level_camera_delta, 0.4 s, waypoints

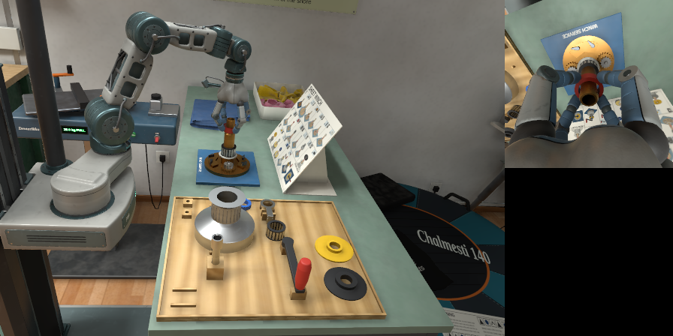R -20 533 1207, 0 100 1, 82 0 57, 46, tips 0 -32 157, 32 0 157, 0 33 157, -32 0 157. Base. Camera 1550, 5 50 87, 99 -10 0

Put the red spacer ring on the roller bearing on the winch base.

R500541500499499500485t500511496i481501492m501482493r518501492 B500500500
